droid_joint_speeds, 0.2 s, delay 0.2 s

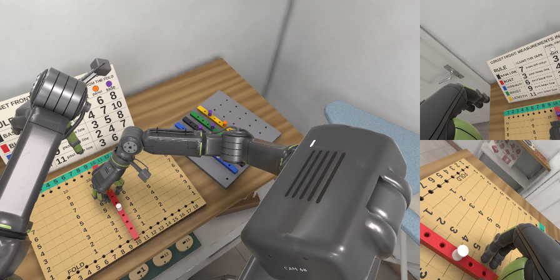R joints 47 20 -49 68 67 -62 -40, 556 -65 45, 0 0 -100, 39 92 0, 20, tips 15 29 124, 24 64 125, 6 64 125, -10 42 56, -22 42 51. L joints 106 14 -79 82 -111 93 -115, 556 3 429, 0 0 -100, -100 0 0, 96, tips 15 12 123, 21 -106 124, 4 -106 125, -13 -107 122, -28 -104 102. Torso joints 468. Base. Camera 107 201 988, 26 -53 -81, -85 -52 7

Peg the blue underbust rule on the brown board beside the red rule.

[-0.16, 0.48, 0.16, 0.50, 0.23, -0.18, -0.12, 0.75, 0.000, -0.005, 0.000, 0.000, 0.000, 0.000, 0.000, 0.000, 0.000, 0.000, -0.006, 0.013, 0.002, -0.003, 0.011, 0.00, -0.01, 0.00, 0.00, 0.00, 0.00, 0.00, 0.00, 0.000, 0.000, 0.000, 0.000, 0.000, 0.000, 0.000, 0.000, 0.000, 0.000, 0.000, 0.000, 0.000, 0.000, 0.000, 0.000, 0.000, 0.000, 0.00]
